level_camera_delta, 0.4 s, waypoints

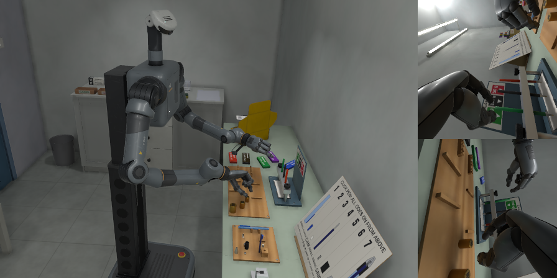R 212 837 1292, 61 71 -34, 67 -23 70, 14, tips 16 25 123, 25 68 125, 6 44 75, -13 40 67. L 336 742 1489, 88 41 -21, -4 52 85, 6, tips 17 -31 124, 25 -61 125, 6 -44 75, -13 -41 67. Base. Camera 897, 2 41 91, 100 -4 0

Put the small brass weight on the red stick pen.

R498505507498500499500t500500500i500500500m500500500r500500499 L455504606491464542501t500500500i500500500m500500500r500500500 B500500500
